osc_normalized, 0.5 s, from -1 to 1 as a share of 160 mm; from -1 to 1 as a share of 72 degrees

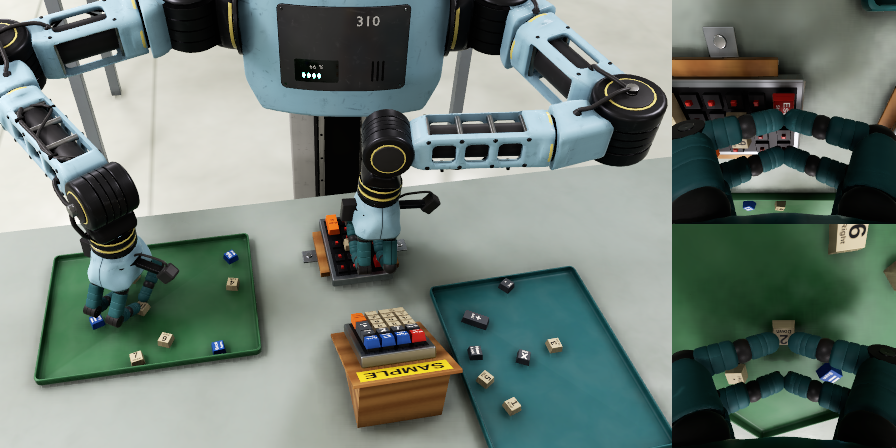R 422 -308 6, -3 -6 -100, 93 -36 0, 6, tips 19 -11 109, 19 11 109, -19 7 106, -19 -7 107. L 351 38 29, 2 -9 -100, 98 18 0, 0, tips 19 7 107, 19 -7 107, -19 -6 108, -19 6 108. Base. Camera 1044 -3 781, -72 -1 -70, -1 100 0

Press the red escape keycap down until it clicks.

[-0.054, 0.122, 0.150, 0.000, 0.000, 0.116, 1.00, 0.000, 0.006, -0.005, 0.000, -0.006, -0.008, 0.000, -0.004, -0.002, 0.000, 0.004, -0.003, 0.001, -0.006, -0.067, 0.000, 0.000, 0.000, 1.00, 0.000, -0.033, -0.020, 0.000, 0.044, -0.037, 0.000, 0.051, -0.045, 0.000, -0.050, -0.051, 0.000, 0.000, 0.000]
